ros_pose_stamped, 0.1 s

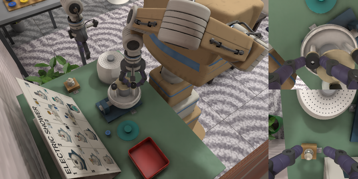R 369 -208 186, 0 0 -100, 1 100 0, 33, tips 0 -25 146, 0 24 147. L 274 37 157, 0 0 -100, 85 -53 0, 18, tips 0 17 146, 0 -18 147. Base. Camera 565 477 831, -33 -49 -80, -83 56 0
right_pose: {position: {x: 0.3692, y: -0.2079, z: 0.1861}, orientation: {x: 0.005, y: 1.000, z: -0.002, w: 0.001}}
right_gripper: {position: 0.0327}
right_thumb: {thumb_x: 0.0000, thumb_y: -0.0252, thumb_z: 0.1456}
right_index: {index_x: 0.0000, index_y: 0.0242, index_z: 0.1466}
left_pose: {position: {x: 0.2743, y: 0.0366, z: 0.1569}, orientation: {x: -0.875, y: -0.485, z: 0.000, w: 0.003}}
left_gripper: {position: 0.0183}
left_thumb: {thumb_x: 0.0000, thumb_y: 0.0169, thumb_z: 0.1458}
left_index: {index_x: 0.0000, index_y: -0.0180, index_z: 0.1465}
base: {forward: 0.0000, left: 0.0000, turn_left: 0.000}

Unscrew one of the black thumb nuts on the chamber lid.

right_pose: {position: {x: 0.3694, y: -0.2081, z: 0.1861}, orientation: {x: 0.005, y: 1.000, z: -0.002, w: 0.001}}
right_gripper: {position: 0.0329}
right_thumb: {thumb_x: 0.0000, thumb_y: -0.0254, thumb_z: 0.1457}
right_index: {index_x: 0.0000, index_y: 0.0242, index_z: 0.1463}
left_pose: {position: {x: 0.2738, y: 0.0368, z: 0.1577}, orientation: {x: -0.729, y: -0.685, z: 0.001, w: 0.003}}
left_gripper: {position: 0.0036}
left_thumb: {thumb_x: 0.0000, thumb_y: 0.0035, thumb_z: 0.1403}
left_index: {index_x: 0.0000, index_y: 0.0026, index_z: 0.1386}
